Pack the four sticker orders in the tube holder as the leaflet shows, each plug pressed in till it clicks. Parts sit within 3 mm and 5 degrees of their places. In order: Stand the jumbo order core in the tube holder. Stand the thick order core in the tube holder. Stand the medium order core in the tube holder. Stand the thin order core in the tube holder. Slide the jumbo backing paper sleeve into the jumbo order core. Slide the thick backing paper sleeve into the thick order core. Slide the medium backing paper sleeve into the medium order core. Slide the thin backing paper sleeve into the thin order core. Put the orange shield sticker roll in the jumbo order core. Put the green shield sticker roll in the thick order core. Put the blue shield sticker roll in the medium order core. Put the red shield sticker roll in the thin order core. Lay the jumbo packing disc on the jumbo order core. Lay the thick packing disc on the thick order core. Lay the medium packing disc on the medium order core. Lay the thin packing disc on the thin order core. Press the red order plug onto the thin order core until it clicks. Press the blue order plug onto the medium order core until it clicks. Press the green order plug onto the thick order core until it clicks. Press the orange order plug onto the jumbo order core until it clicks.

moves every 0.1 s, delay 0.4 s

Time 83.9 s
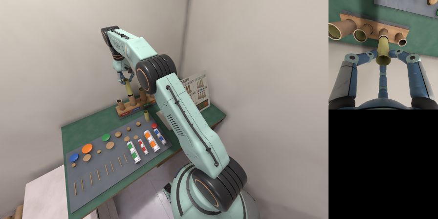C551 R436607399497600505403498477029t500478646i519511646m480511645e490548326

R499503500
R499506500m518491491
R499507500
R500506500
R500506500
R500507501
R500509500
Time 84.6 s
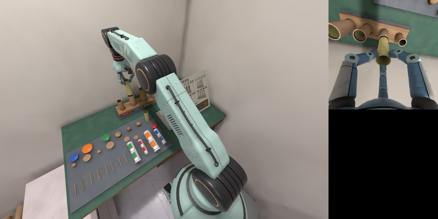C551 R435609399497600505403498477029t500478646i519511646m480511645e490548326

R500512500
R499520500
R500531500
R500538501
R500539501
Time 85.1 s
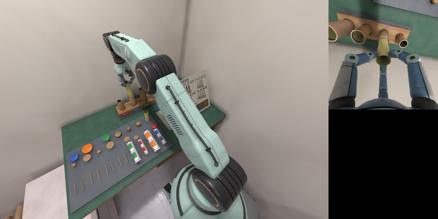C551 R435612399497600505403498477029t500478646i519511646m480511645e490548326

R500534500
R500525500
R500514500
hold
hold
